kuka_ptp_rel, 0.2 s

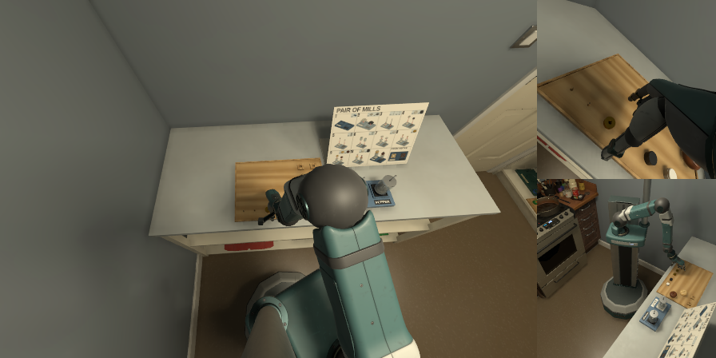R joints -81 53 118 -29 10, 120 500 60, -10 3 -99, 30 96 0, 71, tips 15 -12 123, 16 105 124, 6 43 75. Torso joints 772. Base. Head 62 62. Camera -30 230 885, 22 42 -88, 88 -47 0

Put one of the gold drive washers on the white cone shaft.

GRIP(58.2)
SET_thumb({thumb_x -0.1, thumb_y 16.2, thumb_z 1.1})
SET_index({index_x -1.2, index_y -12.4, index_z 1.1})
